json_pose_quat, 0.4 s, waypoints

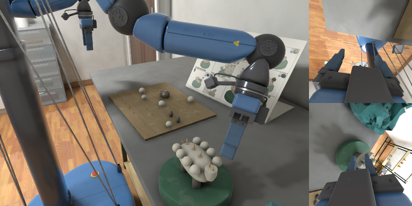R 348 -611 123, -46 -20 -86, -61 -63 48, 27. L 177 215 201, -7 0 -100, 0 -100 0, 94. Base. Camera 59 -916 454, 32 82 -47, 92 -38 -4
{"right": {"position": [0.348, -0.611, 0.123], "rotation": [0.192, 0.885, -0.385, -0.178], "gripper": 0.027}, "left": {"position": [0.177, 0.215, 0.201], "rotation": [0.002, -0.999, -0.001, 0.036], "gripper": 0.094}, "base": [0.000, 0.000, 0.000]}

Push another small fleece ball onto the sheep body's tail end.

{"right": {"position": [0.358, -0.592, 0.128], "rotation": [0.180, 0.898, -0.366, -0.166]}, "left": {"position": [0.177, 0.216, 0.201]}}
